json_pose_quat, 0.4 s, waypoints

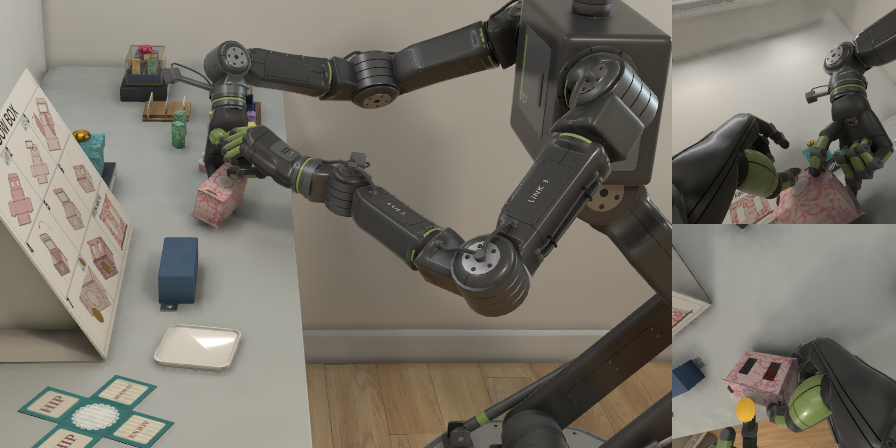R 589 -23 877, -25 91 -32, 26 -25 -93, 32, tips 15 20 124, 15 89 125, 6 45 63, -10 43 56, -22 42 51. L 590 18 926, 72 -49 -49, -46 20 -86, 14, tips 15 -33 125, 20 -79 127, 7 -44 74, -10 -40 66, -21 -39 60. Base. Camera 570 1713 1576, -8 -91 -41, -100 8 4
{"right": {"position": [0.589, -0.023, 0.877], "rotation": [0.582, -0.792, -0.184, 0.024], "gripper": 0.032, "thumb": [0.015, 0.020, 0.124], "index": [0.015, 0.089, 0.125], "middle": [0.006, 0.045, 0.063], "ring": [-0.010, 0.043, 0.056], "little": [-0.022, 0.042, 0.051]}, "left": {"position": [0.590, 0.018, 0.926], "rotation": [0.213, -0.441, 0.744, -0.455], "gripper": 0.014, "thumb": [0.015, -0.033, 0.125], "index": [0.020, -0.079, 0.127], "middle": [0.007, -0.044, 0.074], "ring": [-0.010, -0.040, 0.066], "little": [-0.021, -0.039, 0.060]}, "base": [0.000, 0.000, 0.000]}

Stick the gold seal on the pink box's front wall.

{"right": {"rotation": [0.582, -0.792, -0.185, 0.023], "gripper": 0.017, "thumb": [0.016, 0.029, 0.123], "index": [0.016, 0.079, 0.126], "middle": [0.006, 0.044, 0.063], "little": [-0.021, 0.042, 0.051]}, "left": {"position": [0.591, 0.016, 0.923], "rotation": [0.212, -0.440, 0.745, -0.456], "gripper": 0.019, "index": [0.020, -0.089, 0.127], "ring": [-0.010, -0.040, 0.065]}}
